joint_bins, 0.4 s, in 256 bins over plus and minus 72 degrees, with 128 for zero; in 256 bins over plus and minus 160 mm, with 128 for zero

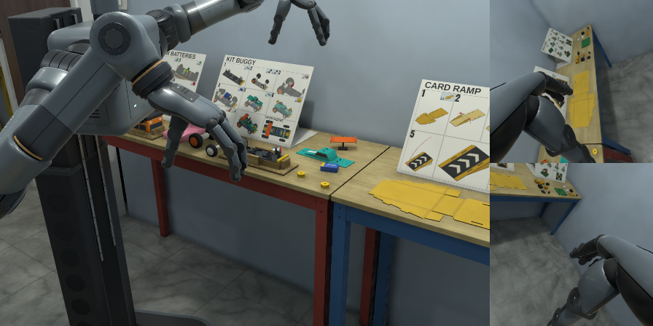R joints -11 61 45 133 74 -98 19, 414 -445 362, 0 0 -100, 100 0 0, 96, tips 17 -13 122, 29 106 123, 6 107 125, -18 107 121. L joints 92 63 -53 126 79 -98 81, 503 56 464, 0 0 -100, -100 0 0, 96, tips 17 13 122, 29 -106 123, 6 -107 125, -18 -107 121. Torso joints 694. Base. Camera 637 -1112 673, -21 89 -41, 98 21 -4

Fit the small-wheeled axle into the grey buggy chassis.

128 128 129 128 128 128 128 255 128 128 128 128 128 128 128 128 128 128 128 128 128 128 128 128 128 128 128 255 128 128 128 128 128 128 128 128 128 128 128 128 128 203 128 128
